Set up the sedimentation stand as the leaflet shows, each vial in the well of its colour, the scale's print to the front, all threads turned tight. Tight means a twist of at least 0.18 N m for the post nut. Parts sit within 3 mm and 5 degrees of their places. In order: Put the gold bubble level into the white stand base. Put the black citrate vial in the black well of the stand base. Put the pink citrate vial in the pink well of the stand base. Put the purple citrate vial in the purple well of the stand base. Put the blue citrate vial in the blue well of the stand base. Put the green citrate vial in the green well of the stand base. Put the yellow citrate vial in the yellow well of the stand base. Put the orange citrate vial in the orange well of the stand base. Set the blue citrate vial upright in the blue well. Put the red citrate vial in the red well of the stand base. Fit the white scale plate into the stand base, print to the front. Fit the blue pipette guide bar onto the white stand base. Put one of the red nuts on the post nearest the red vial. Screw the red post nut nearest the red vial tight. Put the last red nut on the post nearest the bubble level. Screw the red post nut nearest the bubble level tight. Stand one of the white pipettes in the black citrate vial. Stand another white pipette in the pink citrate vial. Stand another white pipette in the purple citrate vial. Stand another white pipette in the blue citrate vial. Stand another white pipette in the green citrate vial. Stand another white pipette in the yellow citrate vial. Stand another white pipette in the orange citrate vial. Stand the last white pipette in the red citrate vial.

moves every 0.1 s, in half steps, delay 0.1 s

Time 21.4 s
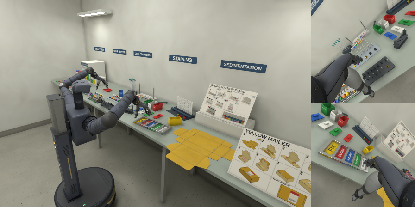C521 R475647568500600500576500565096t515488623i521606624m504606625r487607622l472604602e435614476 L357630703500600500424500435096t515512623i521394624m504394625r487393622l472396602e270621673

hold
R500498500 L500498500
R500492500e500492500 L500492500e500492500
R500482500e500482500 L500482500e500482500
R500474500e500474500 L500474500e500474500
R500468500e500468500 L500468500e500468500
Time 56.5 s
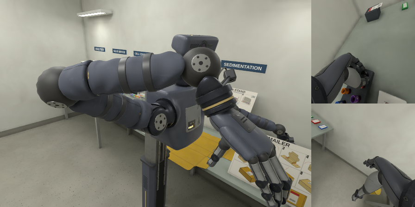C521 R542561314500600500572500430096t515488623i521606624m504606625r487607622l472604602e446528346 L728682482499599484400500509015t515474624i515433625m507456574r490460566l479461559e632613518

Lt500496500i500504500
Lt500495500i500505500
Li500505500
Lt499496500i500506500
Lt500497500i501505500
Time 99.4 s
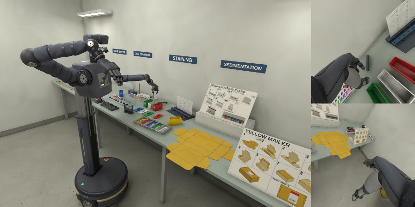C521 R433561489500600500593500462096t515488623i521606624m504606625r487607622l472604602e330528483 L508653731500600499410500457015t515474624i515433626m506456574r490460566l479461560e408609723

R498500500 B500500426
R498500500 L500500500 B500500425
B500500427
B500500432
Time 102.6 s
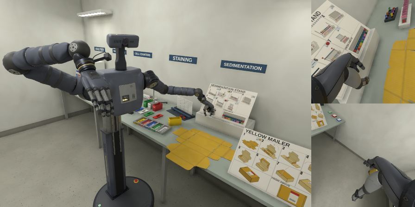C521 R458561391500600500569500428096t515488623i521606624m504606625r487607622l472604602e366528423 L623653583500600499400500497015t516474624i515433626m506456574r490460566l479461560e529609616

B574500502
B574500502
B573500501
B571500501
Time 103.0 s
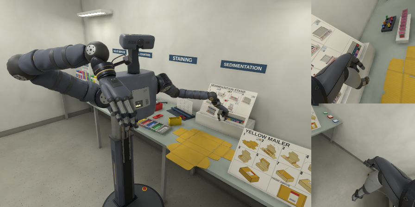C521 R481561368500600500570500428096t515488623i521606624m504606625r487607622l472604602e389528400 L645653561500600499400500497015t515474624i515433626m506456574r490460566l479461560e551609593

B569500501
B567500501
B564500501
B560500502
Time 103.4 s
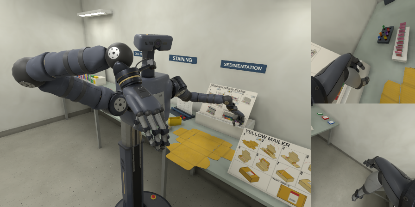C521 R502561347500600500570500429096t515488623i521606624m504606625r487607622l472604602e409528379 L665653540500600500400500496015t516474624i515433626m506456574r490460566l479461560e571609573

B557500502
B554500501
B550500501
B545500501
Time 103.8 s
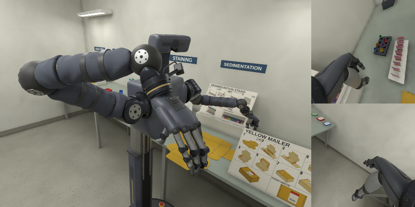C521 R520561330500600500570500429096t515488623i521606624m504606625r487607622l472604602e426528362 L682653524500600500400500496015t516474624i515433626m506456574r490460566l479461560e587608556

B541500501
B537500500
B532500500
B526500501
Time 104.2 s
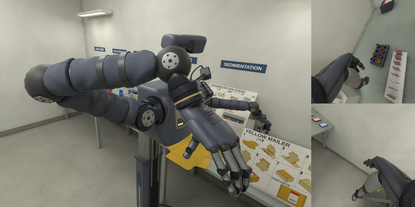C521 R532561318500600500570500429096t515488623i521606624m504606625r487607622l472604602e438528350 L694653512500600500400500496015t516474624i515433626m506456574r490460566l479461560e598608545

B521500501
B516500500
B510500500
B505500500
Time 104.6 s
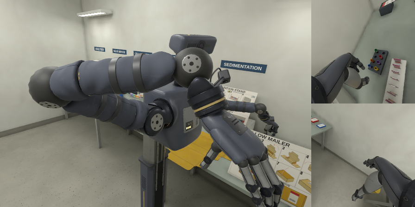C521 R538561312500600500571500429096t515488623i521606624m504606625r487607622l472604602e443528345 L700653506500600500400500496015t516474624i515433626m506456574r490460566l479461560e603608540

hold
hold
hold
hold
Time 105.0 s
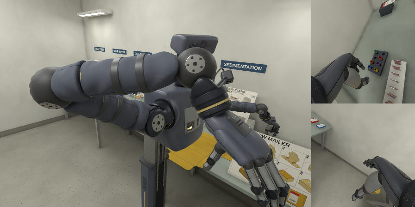C521 R538561312500600500571500429096t515488623i521606624m504606625r487607622l472604602e443528344 L700653506500600499400500495015t515474624i515433626m506456574r490460566l479461560e603609540

hold
L510508495
L521518488500502500500
L537534481500508500500
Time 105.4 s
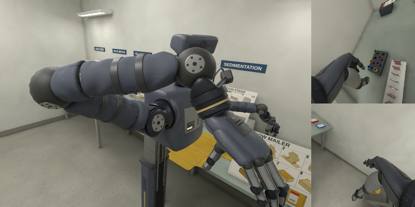C521 R538561311500600500571500429096t515488623i521606624m504606625r487607622l472604602e443528344 L702654505500600499400500496015t516474624i515433626m506456574r490460566l479461560e605608539

L548550478500512500500
L554560475502514500500
L550564472500512500500
L538552475500508498500
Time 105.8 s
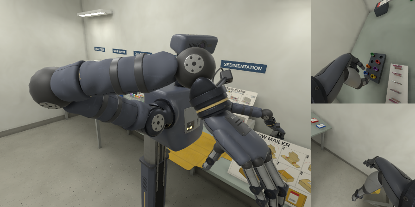C521 R539561311500600500571500429096t515488623i521606624m504606625r487607622l472604602e443528344 L712665500499600500400499504015t516474624i515433626m506456574r490460566l479461560e616608533

L526536478500504498500
L513518487
L504508496
hold
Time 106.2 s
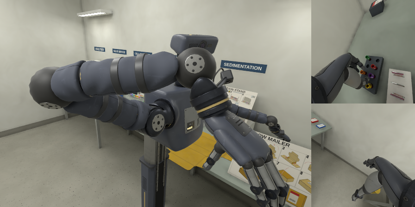C521 R539561311500600500571500429096t515488623i521606624m504606625r487607622l472604602e443528344 L717672496500600500400500507015t516474624i515433626m506456574r490460566l479461560e620610529

hold
hold
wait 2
L500510498
L500524496
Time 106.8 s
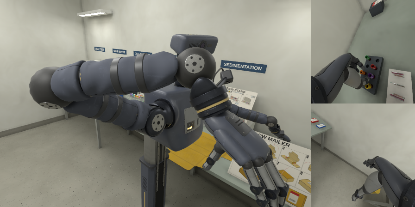C521 R538561311500600500571500429096t515488623i521606624m504606625r487607622l472604602e443528344 L717672496500600500400500507015t516474624i515433626m506456574r490460566l479461560e620610529

L500534496
L500538496
L498534498
L500524500
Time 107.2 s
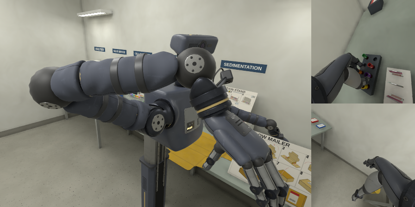C521 R539561311500600500571500429096t515488623i521606624m504606625r487607622l472604602e443528344 L717680496500600500400500507015t516474624i515433626m506456574r490460566l479461560e620614526

L498514500
L500504500
hold
hold
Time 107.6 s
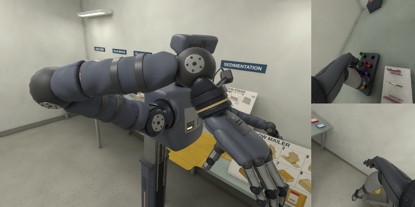C521 R538561311500600500571500429096t515488623i521606624m504606625r487607622l472604602e443528344 L717682496500600500400500507015t516474624i515433626m506456574r490460566l479461560e620615525

hold
hold
hold
L500498502
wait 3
Lt500496500i500505500
hold
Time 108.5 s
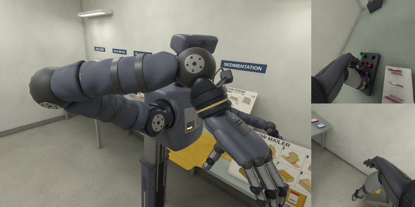C521 R538561311500600500571500429096t515488623i521606624m504606625r487607622l472604602e443528344 L717682496500600500400500507014t516474624i515433626m506456574r490460566l479461560e620614526

Lt499496500i500506500
Lt499496500i500506500
Lt500499500i501506500
Lt500502500i501506500
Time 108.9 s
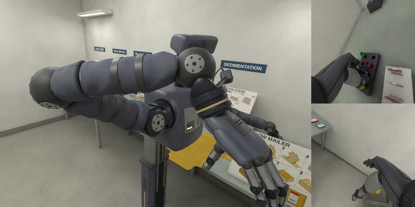C521 R538561311500600500571500429096t515488623i521606624m504606625r487607622l472604602e443528344 L717682496500600500400500507007t515470624i516440626m506456574r490460566l479461560e620614526

Lt500499500i500503499
Lt501493499i501505498m500500499r500500499l500499499
Lt501487497i501508497m501500497r500500497l501500497
Lt501486496i501510496l501500497
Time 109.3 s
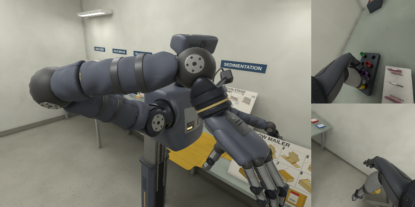C521 R538561311500600500571500429096t515488623i521606624m504606625r487607622l472604602e443528344 L717682496500600500400500507006t515470625i516443626m506456574r490460565l478461559e620614526

Lm500500497r500500497l501499497
Li502511496m500500497r500500497l501499497
Lm500500497
L500498500i502512496m500500497r500500497l500500498
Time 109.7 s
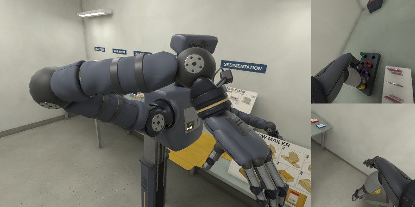C521 R538561311500600500571500429096t515488623i521606624m504606625r487607622l472604602e443528344 L717682496500600500400500507004t515468624i516443625m506456570r490460561l479460555e620614526

L500490500
L500476500m500500497r500499497l500500498
L500460500
L498448500m500500497l500499498e504468520
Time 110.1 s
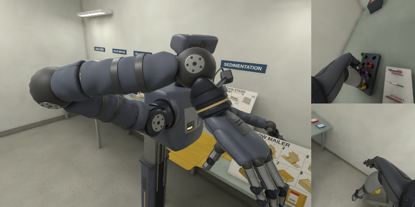C521 R539561311500600500571500429096t515488623i521606624m504606625r487607622l472604602e443528344 L717679496500600500400500507004t515468624i516443625m507456566r490460558l479460553e619612527

L492434503500498500500e496464528
L479420512500496500500m500499497r499499499l500499499e483468534
L464414521500492502500
L453414534500490502500
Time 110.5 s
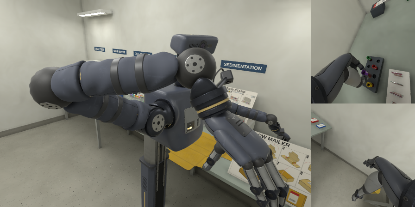C521 R539561311500600500571500429096t515488623i521606624m504606625r487607622l472604602e443527344 L714664498500600500400500505005t515468624i516443625m507455563r490459557l478459551e616606534

L447418543500490500500t502488497r500498499l500499500
L450422544500490500500
L457434540500492502500
L470452529500494502500
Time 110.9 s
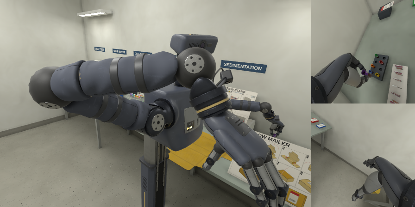C521 R538561312500600500571500429096t515488623i521606624m504606625r487607622l472604602e443527344 L703646506501600500400501497005t515469624i516443625m507455562r490457556l478458551e605606540

L483474515
L495490506
hold
hold
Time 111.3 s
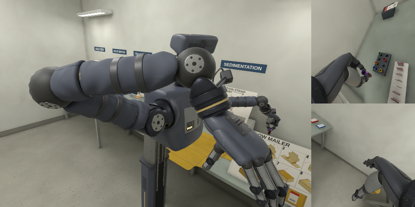C521 R538561311500600500571500429096t515488623i521606624m504606625r487607622l472604602e443527344 L700641509500600500400500495005t515468624i516443625m507455562r490457556l478458551e603606541

hold
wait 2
L498502498
hold
hold
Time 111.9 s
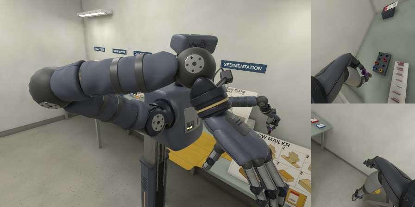C521 R538561311500600500571500429096t515488623i521606624m504606625r487607622l472604602e443527344 L700641509500600500400500495005t515468624i516443625m507455562r490457556l478458551e603606541

hold
B499500500
B495500500
B490500500
B485500500
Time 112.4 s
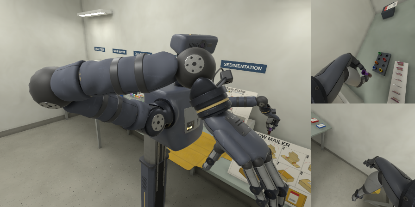C521 R538561312500600500571500429096t515488623i521606624m504606625r487607622l472604602e442527346 L699642509500600500400500495005t515468624i516443625m507455562r490457556l478458551e602606542

B479500500
B474500499
B469500499
B464500499
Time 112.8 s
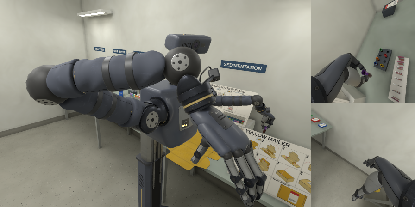C521 R531561319500600500570500429096t515488623i521606624m504606625r487607622l472604602e434527353 L692641516500600500400500496005t515468624i516443625m507455562r490457556l478458551e594606550

B459500499
B455500499
B451500499
B447500499
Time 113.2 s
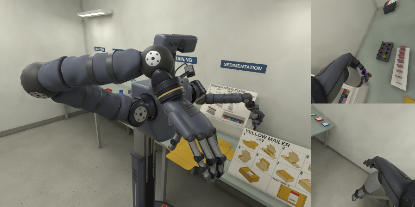C521 R518561332500600500570500429096t515488623i521606624m504606625r487607622l472604602e420527367 L680641529500600500400500496005t515468624i516443625m507455562r490457556l478458551e581606563

B443500498
B440500498
B437500498
B434500498
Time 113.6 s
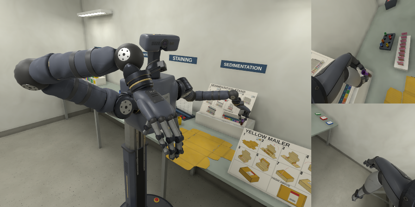C521 R500561349500600500570500429096t515488623i521606624m504606625r487607622l472604602e402527386 L663641546500600500400500496005t515468624i516443625m507455562r490457556l478458551e563606581

B431500498
B429500498
B428500498
B426500498
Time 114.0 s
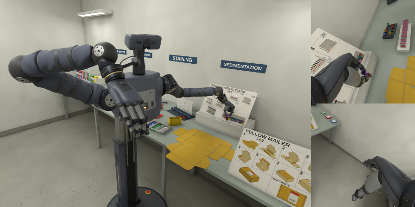C521 R478561371500600500570500428096t515488623i521606624m504606625r487607622l472604602e380527408 L642641566500600500400500497005t515468624i516443625m507455562r490457556l478458551e543606602

B425500499
B425500499
B425500498
B425500498
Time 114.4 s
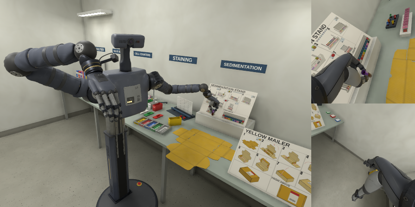C521 R455561394500600500569500428096t515488623i521606624m504606625r487607622l472604602e357527432 L620641589500600500400500497005t515468624i516443625m507455562r490457556l478458551e521606625

B425500498
B426500498
B428500498
B430500498
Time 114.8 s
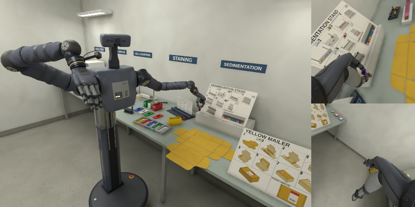C521 R432561417500600500569500428096t515488623i521606624m504606625r487607622l472604602e335527455 L598641611500600500400500498005t515468624i516443625m507455562r490457556l478458551e499606648

B432500498
B434500498
B437500498
B440500499
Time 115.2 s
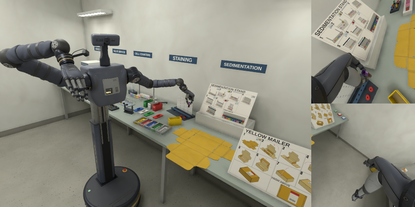C521 R411561438500600500569500427096t515488623i521606624m504606625r487607622l472604602e315527476 L578641631500600500400500498005t515468624i516443625m507455562r490457556l478458551e480606668

B443500499
B447500499
Lt500488496i502511496 B451500499
B456500499
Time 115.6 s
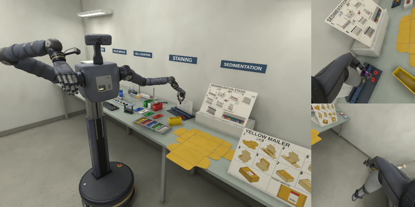C521 R394561456500600500568500427096t515488623i521606624m504606625r487607622l472604602e298527493 L562641648500600500400500498005t515468624i516443625m507455562r490457556l478458551e464606685

B460500499
B465500499
B469500499
B475500499
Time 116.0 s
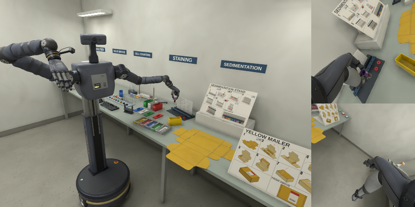C521 R382561468500600500568500427096t515488623i521606624m504606625r487607622l472604602e287527505 L550641660500600500400500499005t514468624i516443625m507455562r490457556l478458551e454606696

B480500499
B485500500
B490500500
Lt502488497
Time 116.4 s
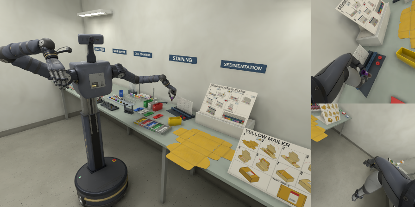C521 R377561474500600500568500427096t515488623i521606624m504606625r487607622l472604602e282527510 L545641665500600500400500499005t514468624i516443625m507455562r490457556l478458551e449606701

B499500506
B500500518
B500500533
R502498502 L500500504 B500500546
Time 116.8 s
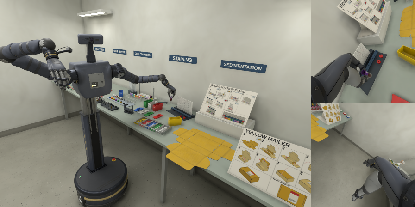C521 R381561474500600500570500429096t515488623i521606624m504606625r487607622l472604602e287528507 L543641671500600500400500496005t515468624i516443625m507455562r490457556l478458551e445606705

R502498504 L499500506 B500500557
B500500565
R502500502 L500502502 B500500571
L500500502 B500500574
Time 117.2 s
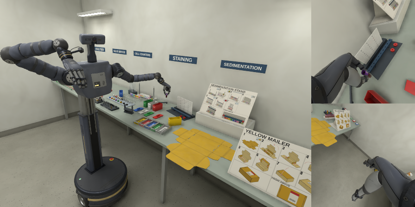C521 R404561480500600500582500442096t515488623i521606624m504606625r487607622l472604602e308527494 L529641702500600500402500478005t515468624i516443625m507455562r490457556l478458551e425606718

B500500575
B500500572
B500500567
B500500559
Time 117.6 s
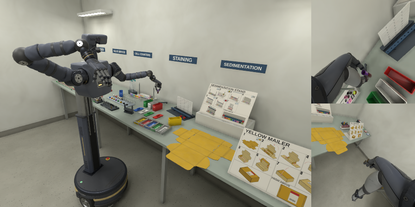C521 R431561491500600500592500461096t515488623i521606624m504606625r487607622l472604602e333527484 L504641736500600500409500458005t515468624i516443625m507455562r490457556l478458551e400606728

B500500550
L502498496 B500500537
R498500496 B500500523
B500500509
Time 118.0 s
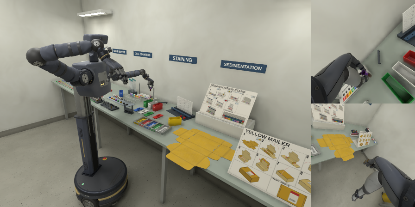C521 R446561502500600500597500474096t515488623i521606624m504606625r487607622l472604602e348527482 L486641753500600500416500446005t515468624i516443625m507455562r490457556l478458551e385606732

R498500496 L502500496t503487496
hold
hold
hold
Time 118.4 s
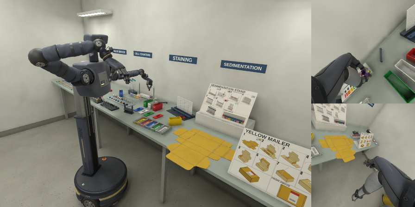C521 R447561502500600500597500475096t515488623i521606624m504606625r487607622l472604602e348527481 L485641754500600500416500445005t516468624i516443626m507455562r490457556l478458551e385606732

L500500502
hold
hold
hold
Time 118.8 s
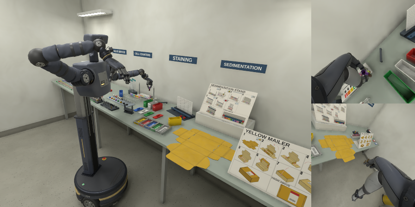C521 R447561502500600500597500475096t515488623i521606624m504606625r487607622l472604602e348527481 L485641754500600500416500445005t516468624i516443626m507455562r490457556l478458551e385606732

L497504514
L493510531t501488497
L486520553500498500500
L480528572500494500500
L475536582500488500500
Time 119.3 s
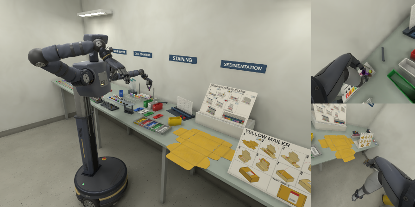C521 R447561502500600500597500475096t515488623i521606624m504606625r487607622l472604602e348527481 L483644762500600500417500444005t516468624i516443625m507455562r490457556l478458551e385607731

L471542587500486500500
L471548587502484500500
L475554584502482500500e514502501
L491560579502482500500e530498503
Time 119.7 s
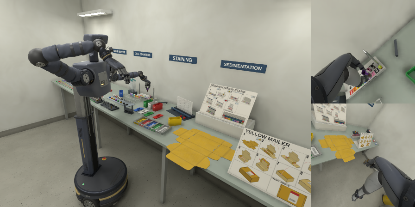C521 R447561502500600500597500475096t515488623i521606624m504606625r487607622l472604602e348527481 L477654781500600500424500435005t516468624i516443625m507455562r490457556l478458551e386608731

L508566572502484500500
L523564558500488500500
L530558546
L524544528502498500500
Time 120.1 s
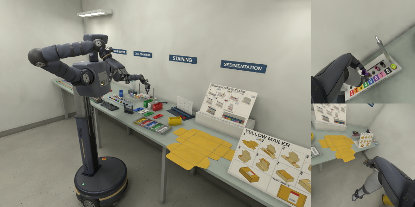C521 R447561502500600500597500475096t515488623i521606624m504606625r487607622l472604602e348527481 L479668795499600499431499428005t516468624i516443626m507455562r490457556l478458551e400608732

L513532511
L504518502
L500508500
hold
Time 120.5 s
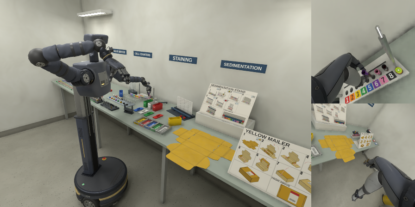C521 R447561502500600500597500475096t515488623i521606624m504606625r487607622l472604602e348527481 L481674798499600500431499428005t516468624i516443626m507455562r490457556l478458551e404609731

hold
Lt500488496
hold
hold
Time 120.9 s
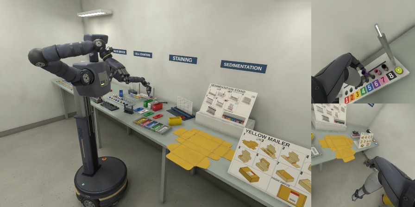C521 R447561502500600500597500475096t515488623i521606624m504606625r487607622l472604602e348527481 L481674798500600500431500428005t515468624i516443626m507455562r490457556l478458551e404609731

hold
hold
L497504494497500494500
L495510490495498488500
L493516491493498489500
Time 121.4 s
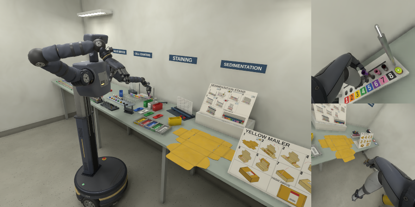C521 R447561502500600500597500475096t515488623i521606624m504606625r487607622l472604602e348527481 L481675797502600499431501428005t515468624i516443626m507455562r490457556l478458551e402611730

L494522495493500491500
L498526496
L500526498
L500518498
